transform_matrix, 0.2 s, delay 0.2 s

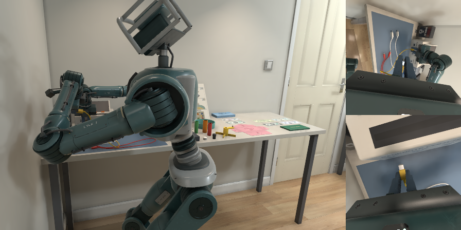R 441 -426 70, 7 -25 -97, -97 -26 0, 14. L 414 -167 218, 26 -66 -71, 7 -72 69, 7. Base. Camera 57 863 460, -8 -97 -24, -100 7 3
right matrix: 0.250 -0.966 0.069 0.441 -0.932 -0.259 -0.253 -0.426 0.262 -0.001 -0.965 0.070; gripper: 0.014
left matrix: 0.964 0.068 0.257 0.414 0.226 -0.716 -0.660 -0.167 0.140 0.695 -0.706 0.218; gripper: 0.007
base: 0.000 0.000 0.000

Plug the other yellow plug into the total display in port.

right matrix: 0.243 -0.967 0.071 0.473 -0.933 -0.253 -0.255 -0.423 0.264 -0.004 -0.964 0.045; gripper: 0.000
left matrix: 0.964 0.067 0.257 0.414 0.226 -0.716 -0.661 -0.167 0.139 0.695 -0.706 0.218; gripper: 0.000
